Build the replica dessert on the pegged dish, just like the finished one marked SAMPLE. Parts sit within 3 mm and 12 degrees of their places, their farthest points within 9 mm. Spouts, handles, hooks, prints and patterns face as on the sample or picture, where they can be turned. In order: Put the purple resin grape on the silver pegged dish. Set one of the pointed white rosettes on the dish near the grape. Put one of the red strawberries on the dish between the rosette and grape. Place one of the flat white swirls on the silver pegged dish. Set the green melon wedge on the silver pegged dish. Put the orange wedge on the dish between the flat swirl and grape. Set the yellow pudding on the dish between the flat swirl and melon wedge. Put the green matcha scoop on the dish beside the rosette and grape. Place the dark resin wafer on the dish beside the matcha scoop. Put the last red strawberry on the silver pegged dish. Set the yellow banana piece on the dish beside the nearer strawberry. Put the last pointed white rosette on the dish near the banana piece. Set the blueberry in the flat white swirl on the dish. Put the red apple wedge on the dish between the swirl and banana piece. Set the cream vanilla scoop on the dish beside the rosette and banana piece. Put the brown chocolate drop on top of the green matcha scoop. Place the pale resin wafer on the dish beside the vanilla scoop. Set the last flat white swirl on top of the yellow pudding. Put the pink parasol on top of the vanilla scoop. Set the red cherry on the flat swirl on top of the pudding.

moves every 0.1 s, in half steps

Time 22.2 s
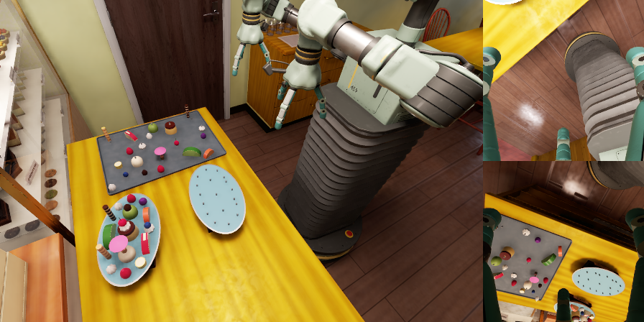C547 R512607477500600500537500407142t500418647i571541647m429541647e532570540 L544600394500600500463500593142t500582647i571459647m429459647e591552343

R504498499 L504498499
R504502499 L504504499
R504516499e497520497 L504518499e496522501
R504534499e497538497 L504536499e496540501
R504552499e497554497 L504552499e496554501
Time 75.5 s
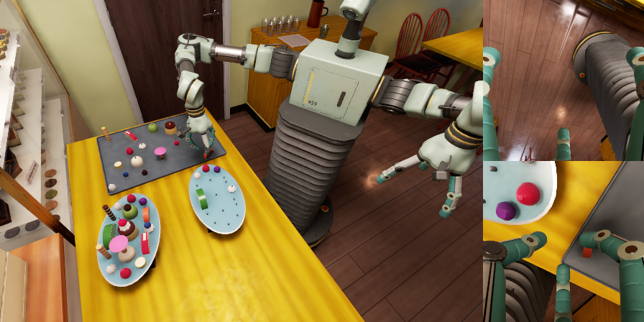C547 R472663419514598490456516589044t500470647i526515646m473515647e455601495 L615613341500600500401500517142t500582647i571459647m429459647e681573355

R498520551499456496500
R496520550499456498500
R496524550501456497500
R497530547501458497500
R499542540501464497500
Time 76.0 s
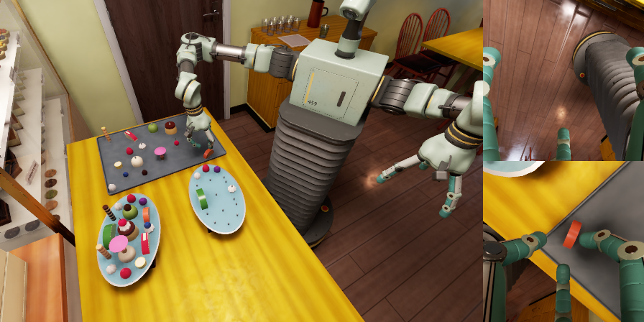C547 R471669430519598495430517569044t500470647i526515646m473515647e456603503 L615613341500600500401500517142t500582647i571459647m429459647e681573355

R499550530499474498500
R500538519499484498500
hold
hold
hold
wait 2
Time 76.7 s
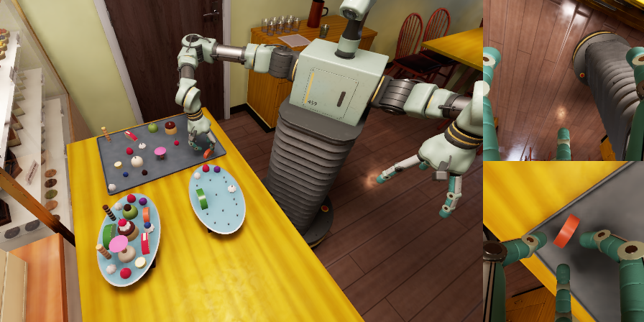C547 R471676434521598497422518560044t500470647i526515646m473515647e456605505 L615613341500600500401500517142t500582647i571459647m429459647e681573355

R502498499
R504498499
hold
hold
hold
R503512501501498502500m501500500
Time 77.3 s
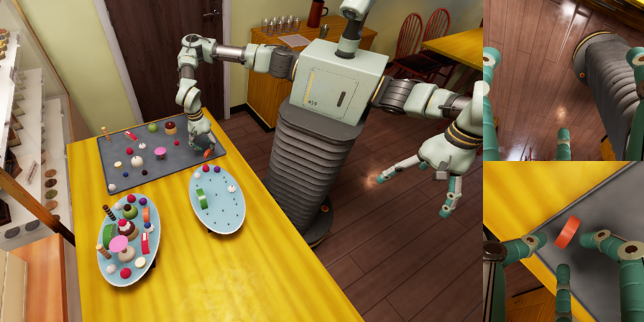C547 R471676434521598497422518560044t500470647i526515646m473515647e456605505 L614613341500600500401500517142t500582647i571459647m429459647e681573355

R503528501t500504499i496498499m506497498
R503538501t500502500i499500501m502499500
R501536502t500503499i497498499m504498498
R501526502t500499501i501501501m498501501e497502491
R501516504t500499500
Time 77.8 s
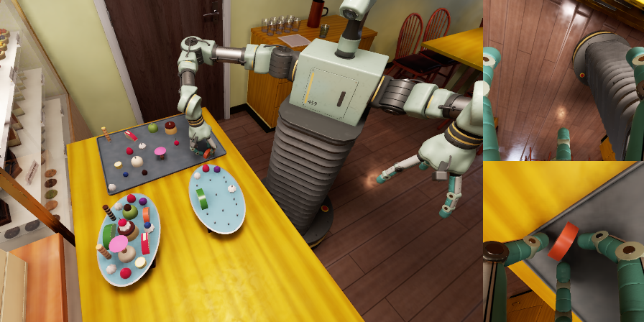C547 R471684434520598498421517559039t500472646i524514646m477513646e456607503 L614613341500600500401500517142t500582647i571459647m429459647e681573355

R503506501m498501501
hold
hold
hold
Rt500503500i496498500m504498500
Rt500504500i496497500m505497500
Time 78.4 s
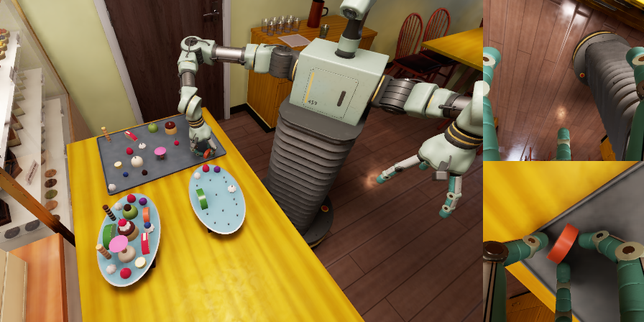C547 R472684434520598498421517559038t500473646i523514647m477513647e456607503 L614613341500600500401500517142t500582647i571459647m429459647e681573355

Rt500504500i496497500
Rt500504500i495497500m505497500
Rt500504500i495498500m505497500
Rt500504500i495498500m505497500
Rt500504501i495497500m505497500
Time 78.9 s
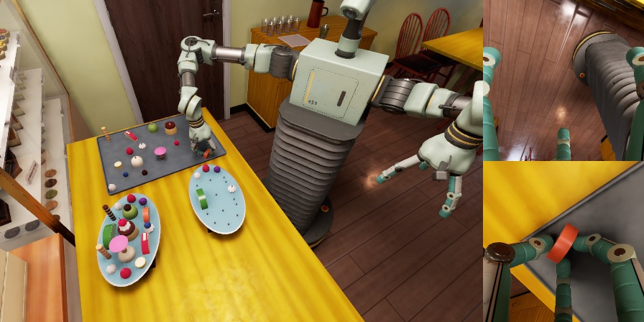C547 R472684434520598498421517559025t500478646i517510647m483510647e456607503 L615613341500600500401500517142t500582647i571459647m429459647e681573355

Rt500504501i495497500m505497500
Rt500499500i495497500m501499500
Ri495496499m500500499
R501498502i494496499
Ri494496499
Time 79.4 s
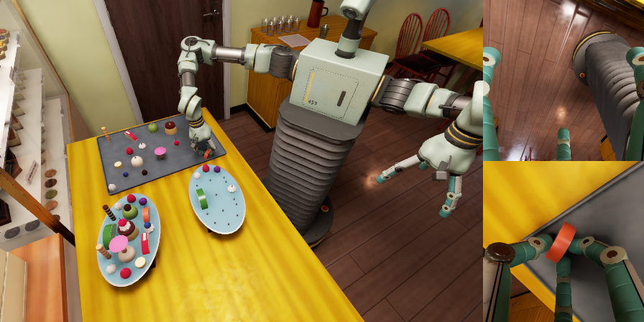C547 R472684434520598498421518559020t500477647i512507647m486509647e456607503 L614613341500600500401500517142t500582647i571459647m429459647e681573355

Rt500504499i496497498m504498499
Rt500512495i490493493m513493494
Rt500518492i482489486m520488488
Rt500519491i480487485m519488487
R503496501t500519491i483486487m514489490
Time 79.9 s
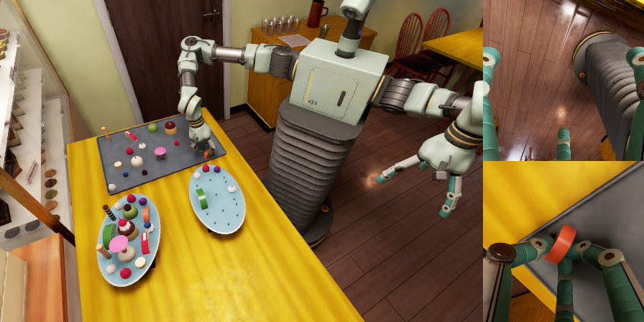C547 R471684434520598498421517559009t500480646i505507644m493506644e456607503 L614613341500600500401500517142t500582647i571459647m429459647e681573355

R503488501i485487488m515489489
R503478501i484487487
R501462502t500518491
R501452502
R501460502
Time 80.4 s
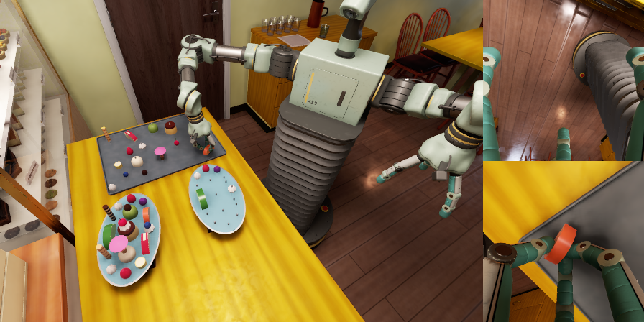C547 R471678434520598498421518559009t500480646i505507644m493506644e456606504 L614613341500600500401500517142t500582647i571459647m429459647e681573355

hold
R503494501500498500500
hold
hold
R503474497500498500500
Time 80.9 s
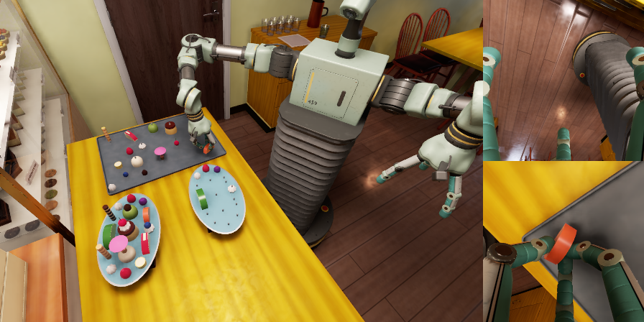C547 R472677434520598498421518559009t500480646i505507644m493506644e456605504 L614613341500600500401500517142t500582647i571459647m429459647e681573355

R505454490500494500500
R514440472501482502500
R521444455501470502500
R527452442503462501500
R529462435503460501500e492464408
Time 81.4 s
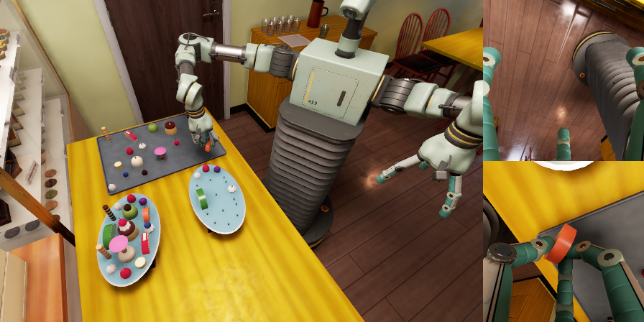C547 R475666426520598502411517543009t500480646i505507644m493506644e455601496 L614613341500600500401500517142t500582647i571459647m429459647e681573355

R530470437503460503500e496468406
R530474437501460504500e500470407
R530476439501460504500
R530480439501460502500
R528482440501460502500
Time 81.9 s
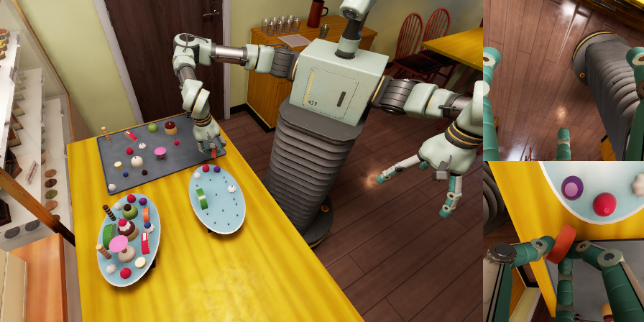C547 R481661412516598509402514514009t500480646i505507644m493506644e455594476 L615613341500600500401500517142t500582647i571459647m429459647e681573355

R528482438499460503500
R528484438499460503500
R530486437499460504500
R530488439499460504500
R530490439499460504500
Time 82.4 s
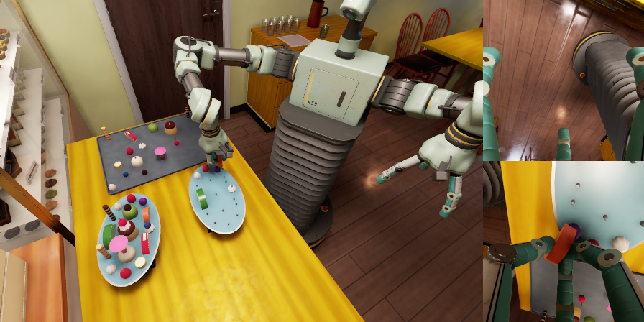C547 R487658398509599513402511484009t500480646i505507644m493506644e459590458 L615613341500600500401500517142t500582647i571459647m429459647e681573355

R528496440499460503500
R527504442499462503500
R522522452499468503500
R516536467499478503500
R508532485
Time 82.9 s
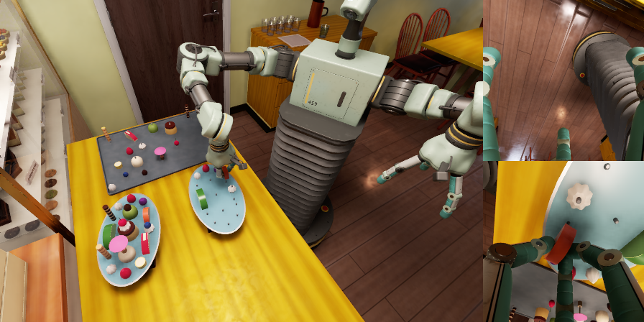C547 R492663387504599515409510460009t500480646i505507644m493506644e465589444 L615613341500600500401500517142t500582647i571459647m429459647e681573355

hold
hold
hold
R501496502500498500500
hold
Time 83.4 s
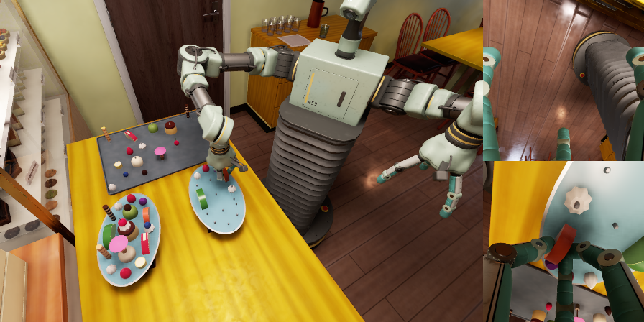C547 R492664386504599515409509459009t500480646i505507644m493506644e465591442 L615613341500600500401500517142t500582647i571459647m429459647e681573355

R501498502
R501500502
R499510504
R499518504
R499524504
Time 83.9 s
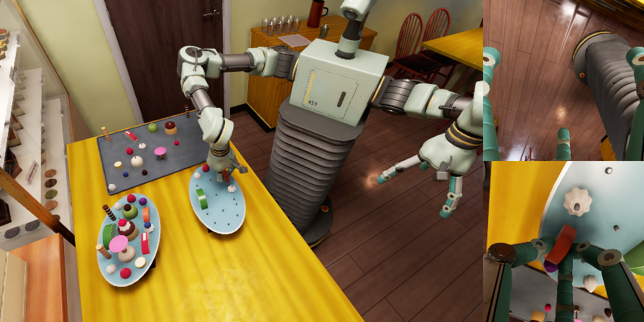C547 R492666386504599515409509459009t500480646i505507644m493506644e465591442 L615613341500600500401500517142t500582647i571459647m429459647e681573355

R501522504
R501520502
R501516502
R501518502
R501520504t500517492
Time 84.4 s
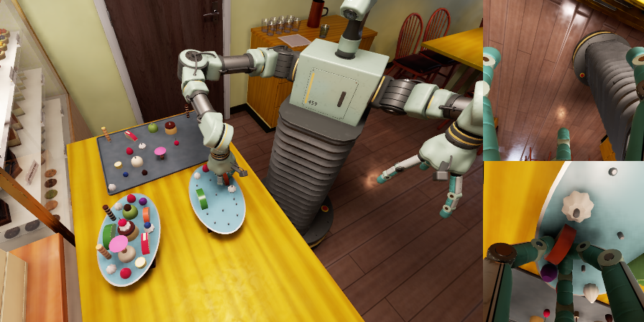C547 R492670386504599515409509459009t500480646i504507644m493507644e465594442 L615613341500600500401500517142t500582647i571459647m429459647e681573355

R499518504
hold
hold
R501504502t500513494i488490491m512491492
R501498502t500505498i496496497m504497497
Rt500499500i501500500m499500500
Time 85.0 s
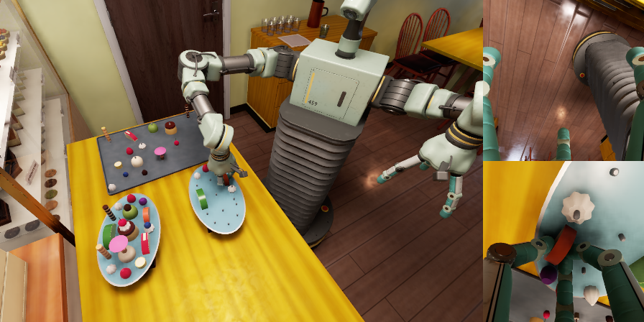C547 R492671386504599515409510459009t500480646i504507644m493507644e465595441 L615613341500600500401500517142t500582647i571459647m429459647e681573355

R501498502t500498500i502501500m498501500
Rt500497500i503501500m498501500
R501492504t500496500i504502500m497502500
R501470504t500487500i519509501m485508501
R496446508499504498500t500486500i528512501m479510502
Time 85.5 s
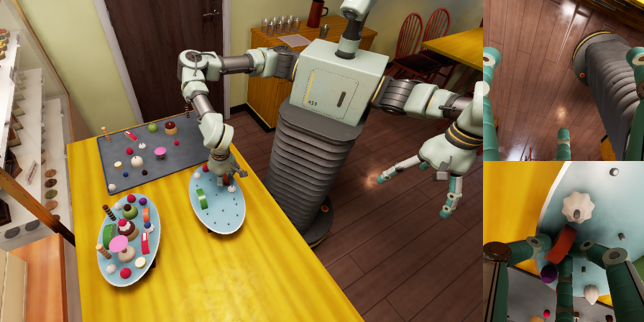C547 R492669387504599515409510459022t500473646i511510645m488510644e465594442 L615613341500600500401500517142t500582647i571459647m429459647e681573355

R481436525497514499500t500491500i521508501m482508502
R462442551498526501500t500498500i510503501
R448462570498536501500
R440480577496540501500
R438492580496542501500
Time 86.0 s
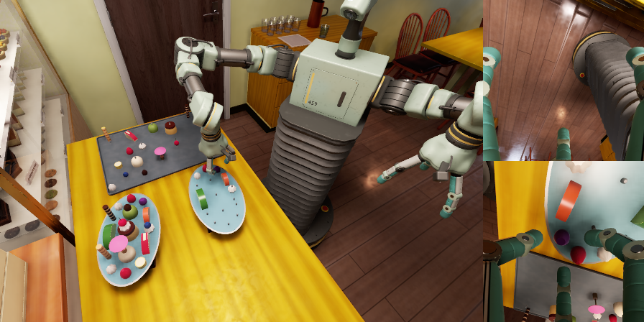C547 R486659395506599513404509474054t500465646i530518646m471518646e460589456 L615613341500600500401500517142t500582647i571459647m429459647e681573355

R438496580497542503500
R440498579499542503500
R440500579499542503500
R440502579499542503500
R440502579497542503500
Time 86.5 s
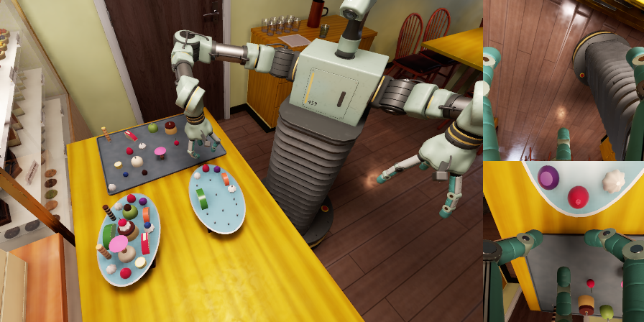C547 R472659412508599508400507506054t500465646i530518646m470518646e455592478 L615613341500600500401500517142t500582647i571459647m429459647e681573355

R440502577497542503500
R440504579499542503500
R440504579499542504500
R440504579499542504500
R441504577499542504500
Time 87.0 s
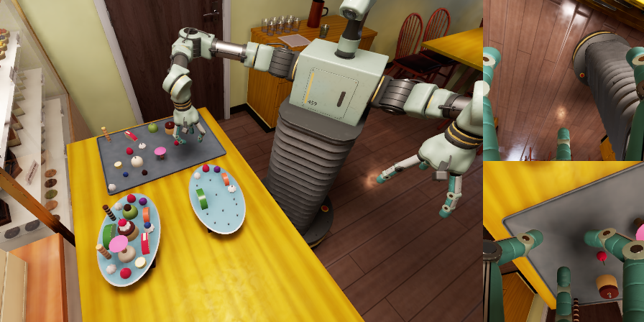C547 R457661431507600503409505540054t500465646i530518646m470518646e456597499 L614613341500600500401500517142t500582647i571459647m429459647e681573355

R441504577499542504500
R442504579499542504500
R440506579499542504500
R440508579499542504500
R441508577499542504500
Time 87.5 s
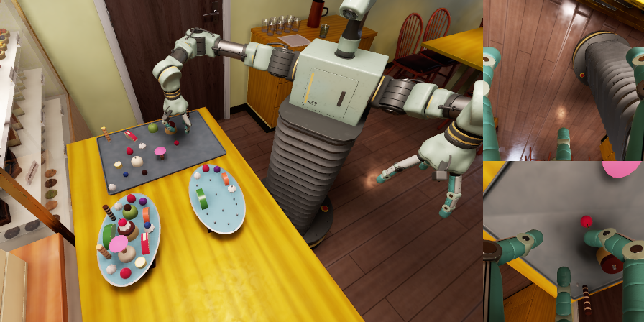C547 R445662446505600501424504565054t500465646i530518646m470518646e459603515 L614613341500600500401500517142t500582647i571459647m429459647e681573355

R441510577502542506500
R441510577502542506500
R441512577502542506500
R443514576501542504500
R451524567501536504500
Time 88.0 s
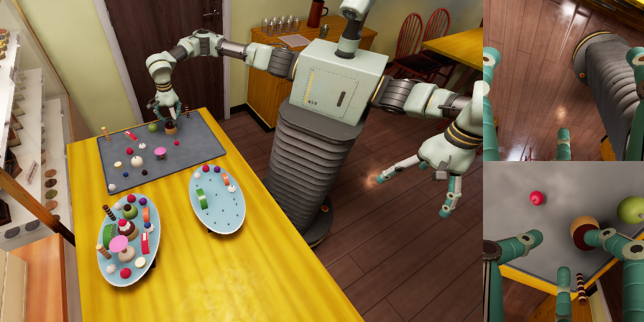C547 R430666464502600500452501588054t500465646i530518646m470518646e464607525 L614613341500600500401500517142t500582647i571459647m429459647e681573355

R461530553501528504500
R479524530501516504500
hold
hold
R503496501
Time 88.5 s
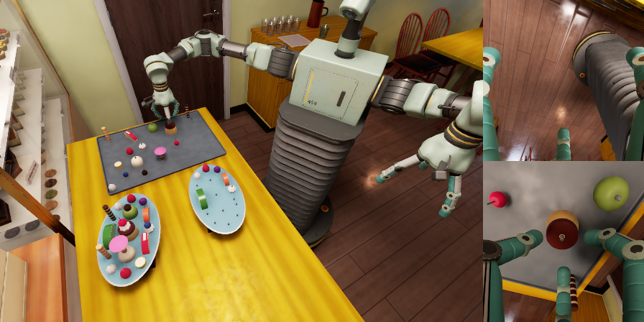C547 R424670471500600500464500593054t500465646i530518646m470518646e465608528 L614613341500600500401500517142t500582647i571459647m429459647e681573355

R503496501
R503500501t500496500i504502500m496502500
R504518499
R505540496
R503552497
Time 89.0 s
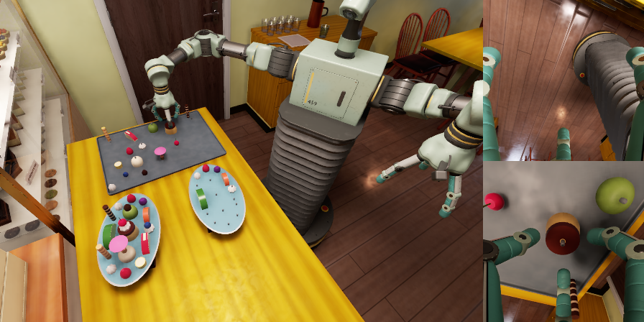C547 R424673471500600500463500593061t500461646i533519646m467519646e465608528 L614613341500600500401500517142t500582647i571459647m429459647e681573355

R504550499
R502536499498500501500
R503522501
R503510501
R503502501
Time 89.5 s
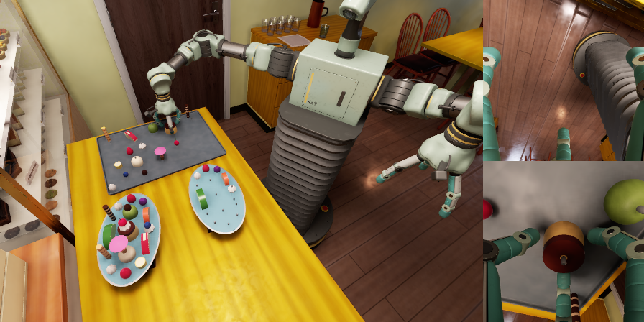C547 R424682471500600500463500593062t500461646i534520646m466520646e465609527 L614613341500600500401500517142t500582647i571459647m429459647e681573355

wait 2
Rt500504500i497498500m503498500
Ri496498500
Rt500504500m503498500
Rt500504500i496498500m503498500
R503496501t500504500i496498500m503498500
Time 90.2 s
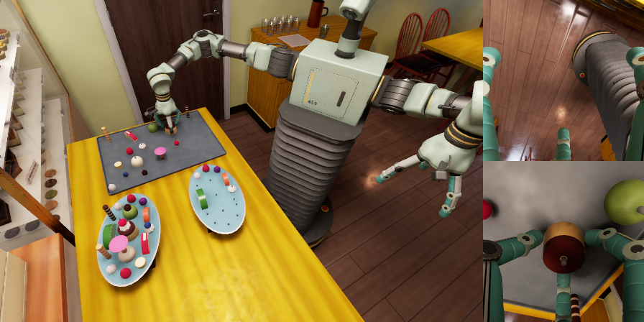C547 R424682471500600500463500593054t500466646i530518646m470518646e465609527 L614613341500600500401500517142t500582647i571459647m429459647e681573355

Rt500504500m503498500
Rt500504500i497498500m503498500
Rt500504500i497498500m503498500
Rt500504500i497498500m503498500
Rt500501500i500499500m500500501
Rt500505498i493496498m507496498
Rt500510496i486492495m514492495
R503494501t500514495i482489492m518490492
